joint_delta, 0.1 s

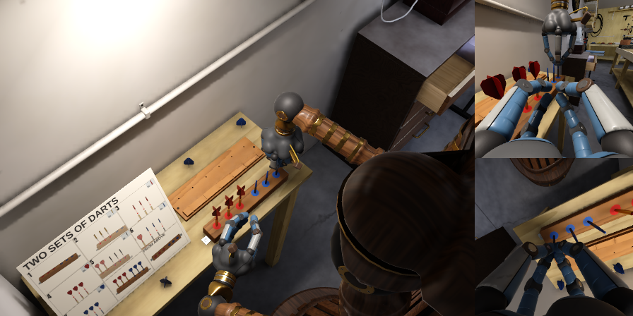R joints 1 0 -14 102 -1 -101 -6, 520 -134 119, 0 -1 -100, 94 34 0, 0, tips 0 -8 178, 10 0 179, 0 10 179, -9 0 179. L joints 8 -15 8 73 96 -82 13, 442 79 109, 43 -90 -2, -63 -31 71, 18, tips 0 19 179, 18 0 178, 0 -19 179, -19 0 179. Torso joints 712. Base. Camera 46 575 1431, 37 -40 -84, -70 -71 3

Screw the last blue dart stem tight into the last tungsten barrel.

R499500500495501502741501t501510494i485500491m500485491r515501491 L500500500501500500501501i500499500m500500500r500500500 B500500500
